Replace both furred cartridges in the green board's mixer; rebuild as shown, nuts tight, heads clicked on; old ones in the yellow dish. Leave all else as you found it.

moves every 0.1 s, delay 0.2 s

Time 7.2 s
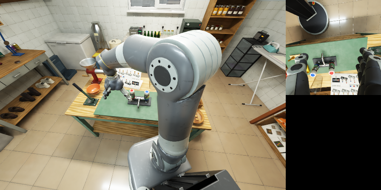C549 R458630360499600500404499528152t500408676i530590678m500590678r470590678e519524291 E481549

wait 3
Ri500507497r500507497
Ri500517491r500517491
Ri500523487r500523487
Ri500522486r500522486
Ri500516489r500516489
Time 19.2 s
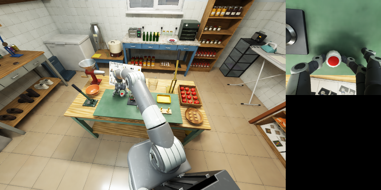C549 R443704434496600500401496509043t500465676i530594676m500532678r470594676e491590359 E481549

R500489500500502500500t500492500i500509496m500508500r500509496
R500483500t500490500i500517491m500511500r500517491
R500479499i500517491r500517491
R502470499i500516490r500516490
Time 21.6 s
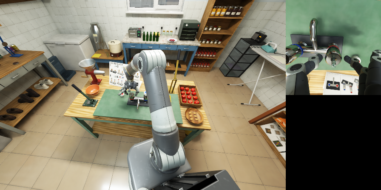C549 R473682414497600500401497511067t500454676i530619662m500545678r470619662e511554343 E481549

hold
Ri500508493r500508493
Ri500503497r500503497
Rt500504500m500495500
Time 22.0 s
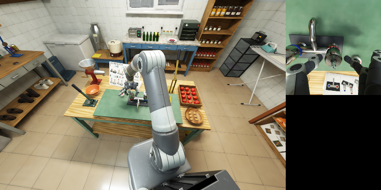C549 R473682414497600500401497511067t500454676i530623659m500545678r470623659e511554343 E481549

Rt500505500
Rt500505500m500495500
Rt500505500m500495500
Rt500505500m500494500
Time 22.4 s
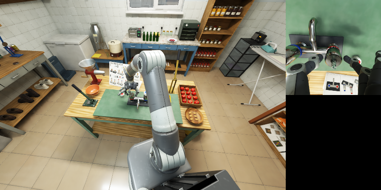C549 R474682414497600500401497511061t500457676i530624657m500541678r470624657e511554343 E481549

Rt500505500m500494500
Rt500505500m500494500
Rt500505500m500499500
Rt500504499i500499501m500493498r500499501
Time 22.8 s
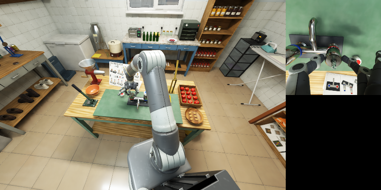C549 R473682414497600500401497511050t500462676i530624657m500535679r470624657e511554343 E481549

Rt500508498i500493506m500486496r500493506
R500499500t500511497m500480494
R500495500i500492506r500492506
R500490500t500512497i500492506m500481495r500492506
R500484500i500492506r500492506
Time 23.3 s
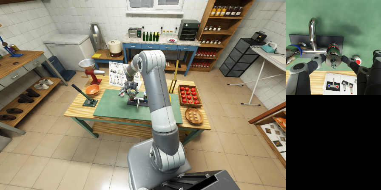C549 R474681414497600500401497511047t500463676i530618663m500534678r470618663e511553343 E481549

R500478500i500492505r500492505
R500470500i500492505r500492505
R500465500i500492505r500492505
R500466500i500492505r500492505
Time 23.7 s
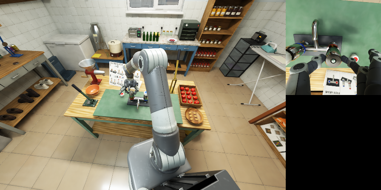C549 R473672414497600501401497511047t500463676i530608669m500534678r470608669e512549339 E481549

R499471500i500492505r500492505
R494478501
R487487502
R476503503
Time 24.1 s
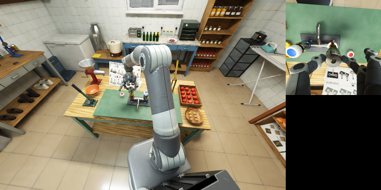C549 R472659414497600501401496511047t500463676i530599675m500534678r470599675e513545335 E481549

R468519504
R464529505
R464533505
R465536504
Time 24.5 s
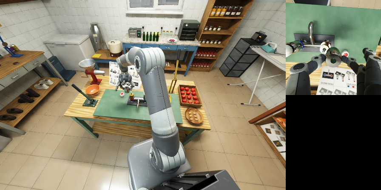C549 R460665416497600500401497511047t500463676i530598676m500534678r470598676e506551340 E481549

R468539504
R472542503
R478542503
R486538502
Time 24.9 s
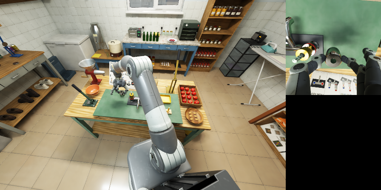C549 R446682418497600499401497511047t500463676i530598676m500534678r470598676e496564347 E481549

R493532501
R498524500
R500517501
R500510501
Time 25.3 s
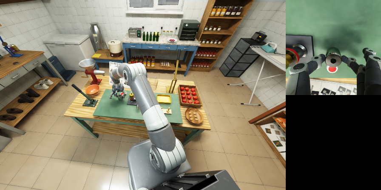C549 R441697418497600500401497511047t500463676i530598676m500534678r470598676e492574351 E481549

R501506500
hold
hold
R500501500
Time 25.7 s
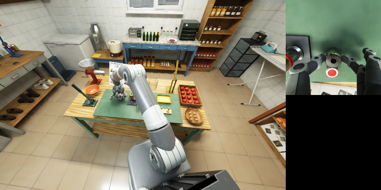C549 R441700418497600500401497511047t500464676i530598676m500534678r470598676e491575352 E481549

hold
Rt500509498m500486497
R500501500500499500500t500503499m500495499
R500501500500498500500t500499500m500501500
R500500500t500498500m500502500
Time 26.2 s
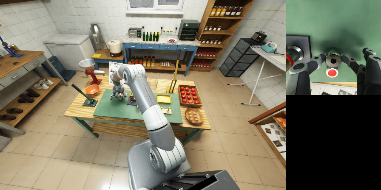C549 R441700418497600500401497510048t500463676i530598676m500534678r470598676e491575352 E481549

R500499500t500497500m500503500
R500494500t500496500m500504500
R500489500500501500500t500492500i500513492m500507500r500513492
R500484500t500494500i500515491m500505500r500515491
